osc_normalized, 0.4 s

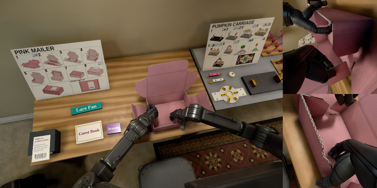R 375 -16 27, -32 -17 -93, 81 47 -36, 59, tips 14 2 104, 18 74 105, 4 74 105, -10 69 102, -23 71 92. L 465 129 65, 74 1 -67, -2 100 -1, 0, tips 13 -34 103, 16 -44 105, 3 -44 104, -9 -34 96, -23 -41 92. Base. Camera 176 286 925, 41 -14 -90, -20 -98 6

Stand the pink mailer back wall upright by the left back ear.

[-0.005, 0.000, 0.002, 0.000, 0.000, 0.000, -0.45, 0.000, 0.000, 0.000, 0.000, 0.000, 0.000, 0.000, 0.000, 0.000, 0.000, 0.000, 0.000, 0.000, 0.000, 0.000, -0.034, -0.001, -0.049, 0.006, -0.327, -0.009, 1.00, 0.000, 0.000, 0.000, 0.000, 0.000, 0.000, 0.000, 0.000, 0.000, 0.002, -0.007, -0.001, 0.000, 0.000, 0.000, -0.002, 0.000, 0.000]
